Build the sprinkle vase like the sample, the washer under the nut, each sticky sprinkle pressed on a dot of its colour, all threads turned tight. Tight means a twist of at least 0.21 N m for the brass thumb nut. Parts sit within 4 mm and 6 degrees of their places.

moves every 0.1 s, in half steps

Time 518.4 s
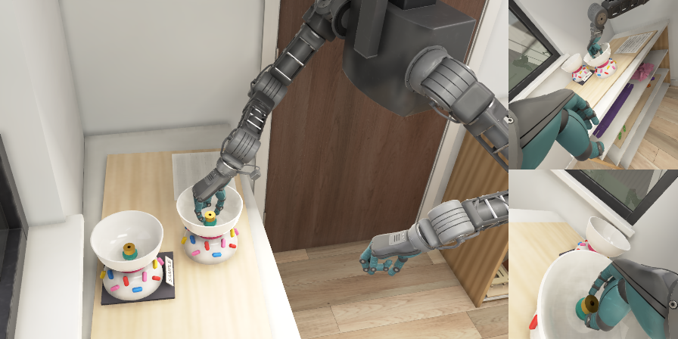C539 R479766524500600500411500455018t507523624i522567625m507545566r490541560e520726625 L585744461500600500598500478030t515475624i523431626m506431625r490460566e683706499

Rt490509500i510492500r500500502
Rt500511500i502490499m500500502
Rt509514499i494486496
Rt514516498i491483494
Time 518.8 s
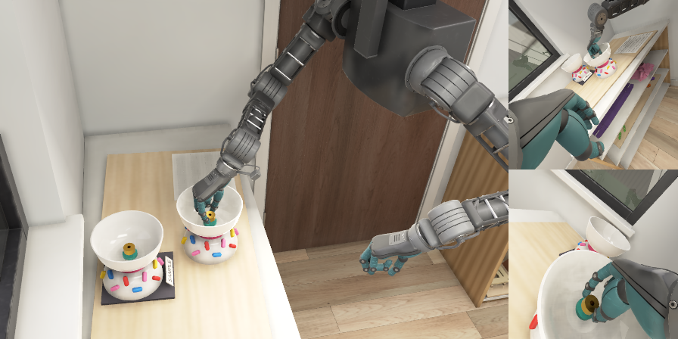C539 R480766524500600500411500455003t500533625i530557625m507545568r490541561e520726625 L585744461500600500598500478030t515475624i523431626m506431625r490460566e683706499

Rt515510499i492487495
Rt515510499r500500501
Rt515511498i492487494m500500501
Rt515513497i493487494
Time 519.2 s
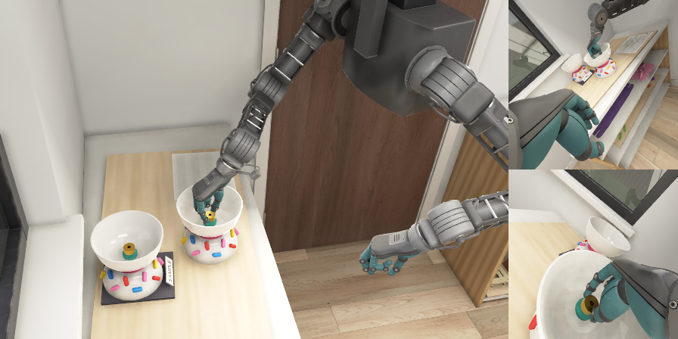C539 R479766524500600500411500455006t503531625i527558626m507545569r490541562e520726625 L585744461500600500598500478030t515475624i523431626m506431625r490460566e683706499

Rt515514496i493486493
Rt515516495i494485493
Rt514517494i494485493
Rt513519494
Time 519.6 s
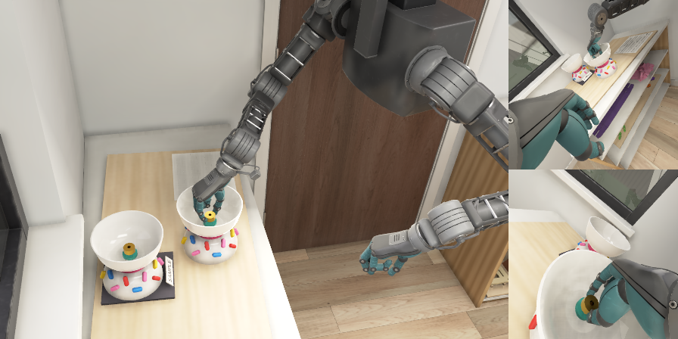C539 R479766524500600500411500455011t508527625i522562625m507545570r490541562e520726625 L585744461500600500598500478030t515475624i523431626m506431625r490460566e683706499

Ri497483494
Rt503500500i497501500
Rt501497499i498504500
Rt500496500i500505500
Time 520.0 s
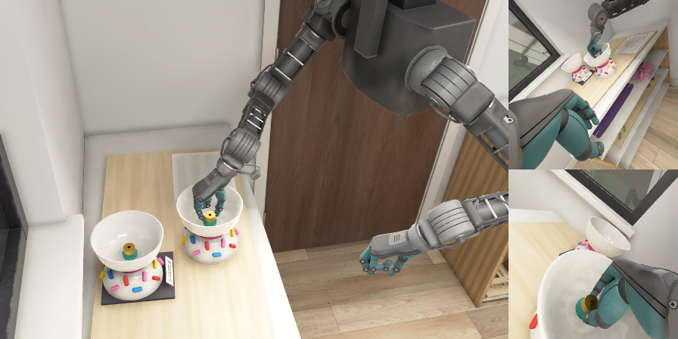C539 R480766524500600500411500455016t514524625i515565626m507545570r490541562e520726625 L585744461500600500598500478030t515475624i523431626m506431625r490460566e683706499

Rt496498500i504503500
Rt490501500i510499500
Rt486506500i514494500
Rt487508500i513492500
